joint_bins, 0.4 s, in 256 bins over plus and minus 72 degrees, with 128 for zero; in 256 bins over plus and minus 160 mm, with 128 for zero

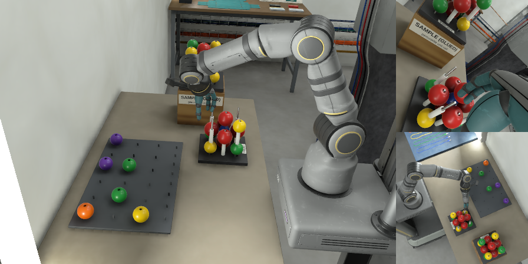R joints -10 20 -27 102 -31 71 115, 409 -193 199, 0 -3 -100, -46 -89 3, 53, tips 12 7 105, 18 72 105, 3 72 105. Torso joints 572. Base. Camera 396 811 747, 3 -85 -53, -100 -6 4

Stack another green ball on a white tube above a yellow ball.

129 154 135 98 133 125 125 168 128 128 128 128 128 128 128 128 128 128 128 128 128
